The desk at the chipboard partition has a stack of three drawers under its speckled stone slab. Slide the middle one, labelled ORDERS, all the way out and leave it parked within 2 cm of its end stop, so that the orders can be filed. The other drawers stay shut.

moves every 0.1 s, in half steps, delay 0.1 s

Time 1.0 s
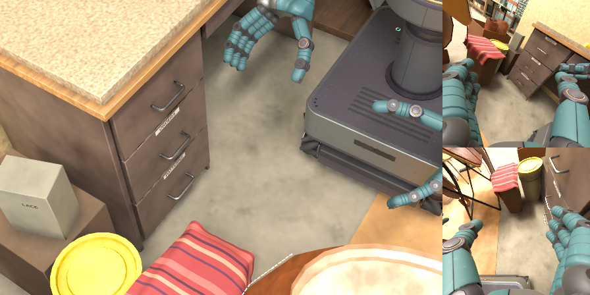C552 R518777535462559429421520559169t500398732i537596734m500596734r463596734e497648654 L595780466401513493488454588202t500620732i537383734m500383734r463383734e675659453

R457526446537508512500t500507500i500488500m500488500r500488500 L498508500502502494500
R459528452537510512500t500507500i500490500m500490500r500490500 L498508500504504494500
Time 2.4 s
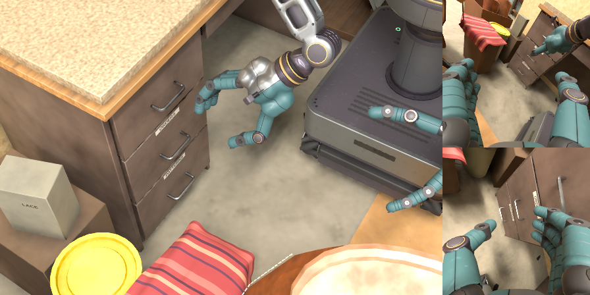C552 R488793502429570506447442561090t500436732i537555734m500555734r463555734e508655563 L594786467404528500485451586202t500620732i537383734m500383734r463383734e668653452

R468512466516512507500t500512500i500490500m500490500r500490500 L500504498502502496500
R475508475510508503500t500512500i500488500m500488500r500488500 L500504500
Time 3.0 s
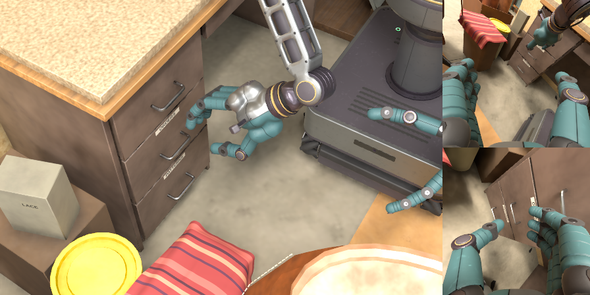C552 R483795497428567519454434559060t500454732i537542734m500542734r463542734e515660554 L594787467405530501485451586202t500620732i537383734m500383734r463383734e667652452

Rt500510497i500494499m500494499r500494499
Rt500501500i500500501m500500501r500500501
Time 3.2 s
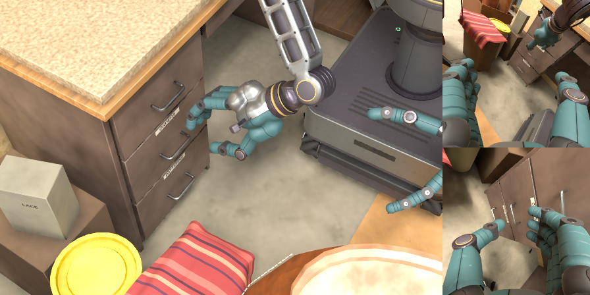C552 R483795497428567518453434559054t500458731i537540734m500540734r463540734e515660554 L594787467405530501485451586202t500620732i537383734m500383734r463383734e668652452

Rt500505499i500497499m500497499r500497499 L500502498
Rt500497501i500502500m500502500r500502500 L500502496
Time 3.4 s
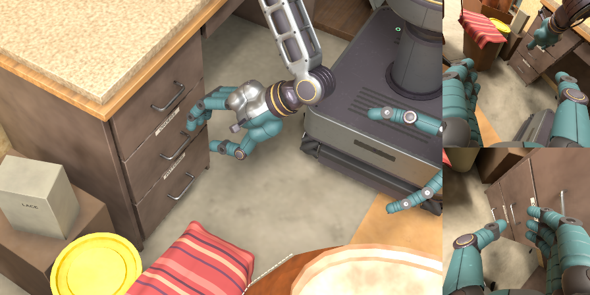C552 R483795497428567518453434559051t500459731i537539735m500539735r463539735e515660554 L594787467405530501485451586202t500620732i537383734m500383734r463383734e668652452

hold
Rt500497501
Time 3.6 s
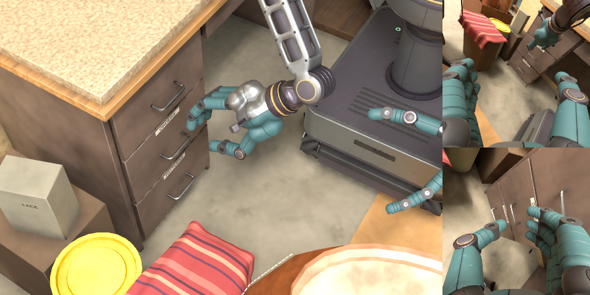C552 R483795498428567518453434559051t500459731i537539734m500539734r463539734e515660554 L594787467405530501485451586202t500620732i537383734m500383734r463383734e667652452

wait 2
R502502498 L500504498
R502512498e496510506 L500514498e492508500
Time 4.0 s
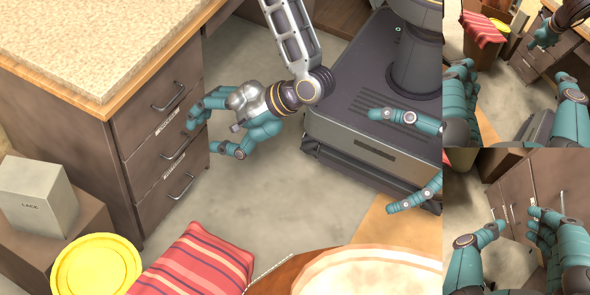C552 R483795498428567518453434559054t500457732i537540734m500540734r463540734e515660554 L594787467405530501485451586202t500620732i537383734m500383734r463383734e667652452

R500528498e496528506 L502530498e492524500
R500546500e496542506 L502544500e496538500
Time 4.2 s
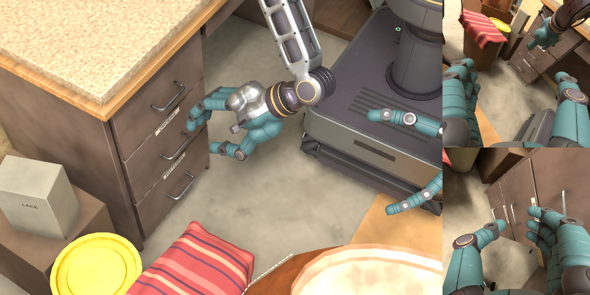C552 R483797497428567518453434559054t500457732i537540734m500540734r463540734e515660554 L594789467405530501485451586202t500620732i537383734m500383734r463383734e667653452

R500550498e498546504 L500550500e498544500
R500546498e498544504 L500548498e498542500
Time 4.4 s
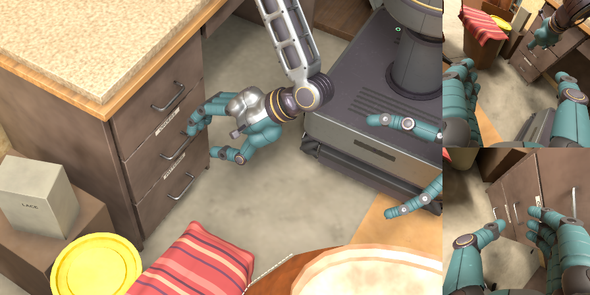C552 R483804498428567518453434559054t500457732i537540734m500540734r463540734e515668554 L594796467405530501485451586202t500620732i537383734m500383734r463383734e667660452

R500536498e494536506 L500538498e496534498
R500522498e490524508 L500522496e494516496
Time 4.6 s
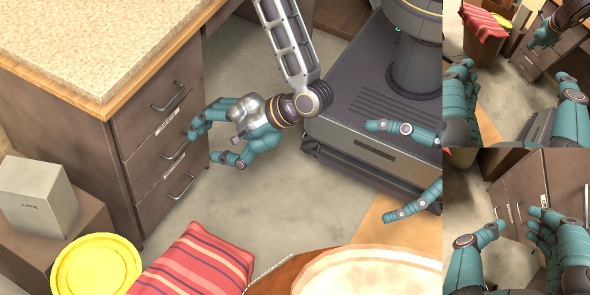C552 R483808498428567518453434559054t500457732i537540734m500540734r463540734e515672554 L594800467405530501485450586202t500620732i537383734m500383734r463383734e667665453

L500508498
hold
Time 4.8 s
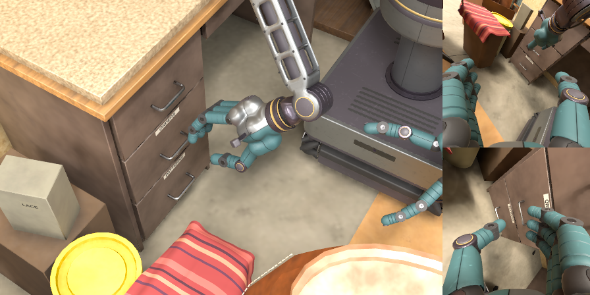C552 R483809497428567518453434559054t500457732i537540734m500540734r463540734e515673554 L594801467405530501485451586202t500620732i537383734m500383734r463383734e667666452

hold
hold
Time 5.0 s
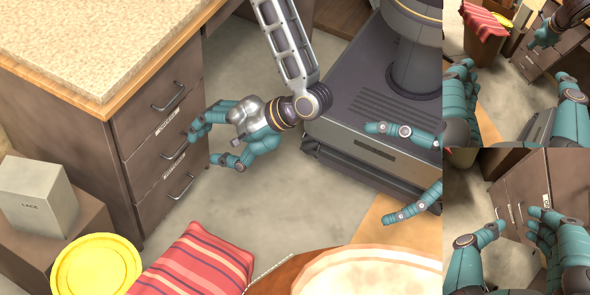C552 R483808497428567518453434559054t500457732i537540734m500540734r463540734e515673555 L594801467405530501485451586202t500620732i537383734m500383734r463383734e667665452

hold
R486510501t500502500
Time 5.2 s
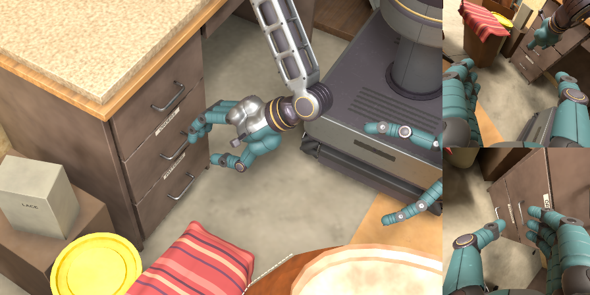C552 R483809497428567518453434559054t500457732i537540734m500540734r463540734e515673554 L594801467405530501485451586202t500620732i537383734m500383734r463383734e667666452

R470518504t500508498i500497499m500497499r500497499
R454530506t500504500i500496500m500496500r500496500
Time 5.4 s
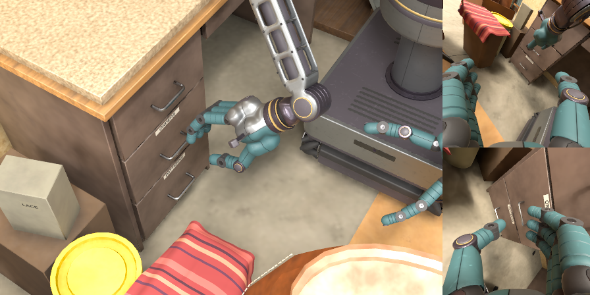C552 R480810498428567518454434559052t500459731i537539734m500540734r463540734e515674555 L594801467405530501485451586202t500620732i537383734m500383734r463383734e667666452

R444536505t500506499i500497500m500497500r500497500 L500502498
R434540505t500499501i500500501m500500501r500500501
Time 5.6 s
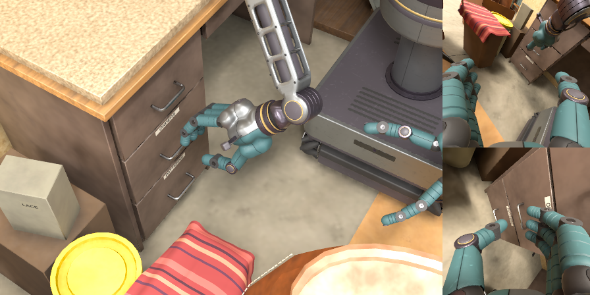C552 R474814499428567519454434559046t500463731i537537734m500537734r463537734e516676556 L594801467405530501485451586202t500620732i537383734m500383734r463383734e667666452

R434540505t500503501i500497501m500497501r500497501
R442536507t500503501i500496501m500496501r500496501
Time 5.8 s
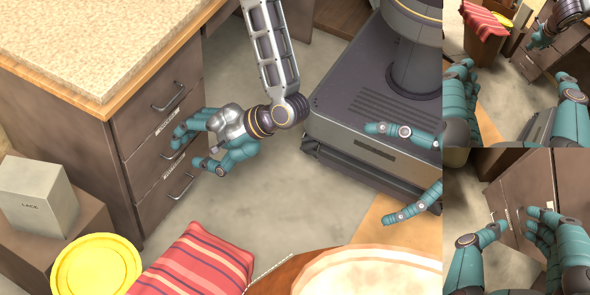C552 R468818500428567519454433559046t500463731i537537734m500537734r463537734e516678556 L594801467405530501485451586202t500620732i537383734m500383734r463383734e667666452

R452530506t500504500i500495500m500495500r500495500
R464524508t500504500i500494500m500494500r500494500
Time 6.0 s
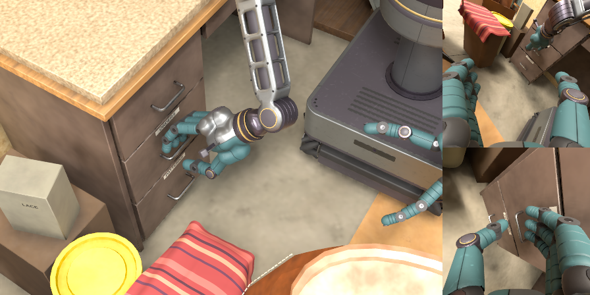C552 R462821500428567519454433559041t500465732i537534735m500534735r463534735e517680557 L594801467405530501485451586202t500620732i537383734m500383734r463383734e667666452

R475520511t500506498i500496499m500496499r500496499e491514522
R483518511t500515496i500492498m500492498r500492498
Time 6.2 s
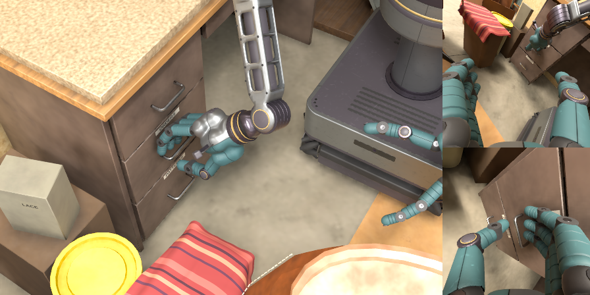C552 R459824501428567519454434559036t500467732i537531735m500531735r463531735e517682557 L594801467405530501485451586202t500620732i537383734m500383734r463383734e667666452

R489522511t500503501i500496500m500496500r500496500
R488524507t500501502i500497501m500497501r500497501
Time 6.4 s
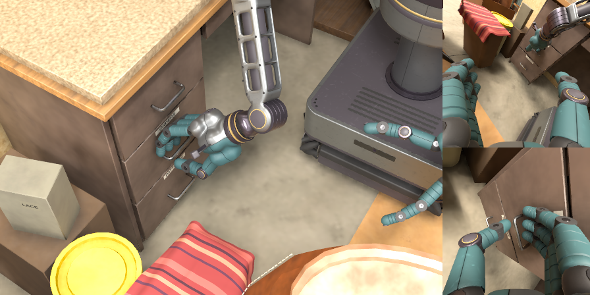C552 R457826503428567518454434559024t500474730i537526733m500526733r463526733e517684559 L594801467405530501485451586202t500620732i537383734m500383734r463383734e667666452

R490526506t500500502i500498501m500498501r500498501
R490522506t500504501i500497501m500497501r500497501
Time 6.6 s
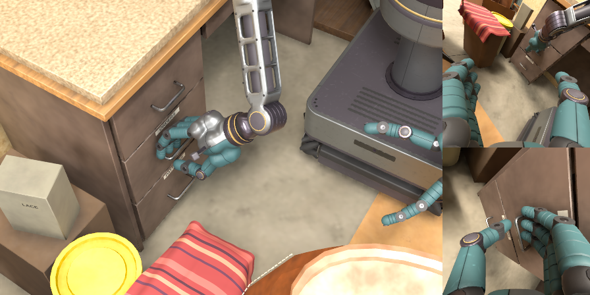C552 R457829503428566519454433559022t500473732i537523734m500523734r463523734e519687558 L594801467405530501485451586202t500620732i537383734m500383734r463383734e667666452

R490512506t500505499i500499500m500499500r500499500
Rt500514495i500494498m500494498r500494498
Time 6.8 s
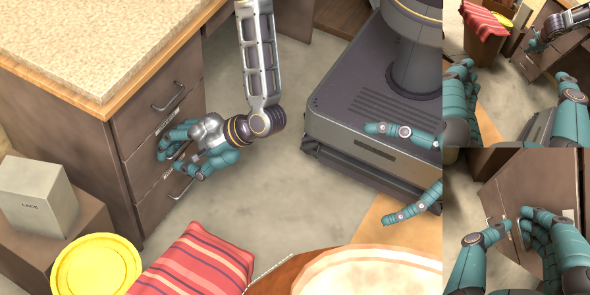C552 R457830503427566519454433559017t500475732i537521734m500521734r463521734e520688558 L594801467405530501485451586202t500620732i537383734m500383734r463383734e667666452

R492504504t500523490i500489496m500489496r500489496 L502502498
Rt500525489i500487496m500487496r500488496
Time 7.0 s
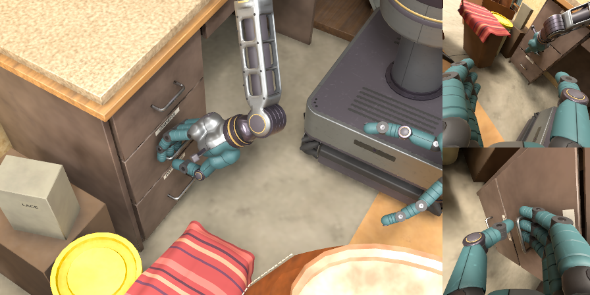C552 R456830504427566519454433559007t500483729i537518733m500518733r463517733e520688558 L594801467405530501485451586202t500620732i537383734m500383734r463383734e667666452

Rt500517492i500491497
R496498502500500498500t500515493i500494498m500489496r500492498 L500500498
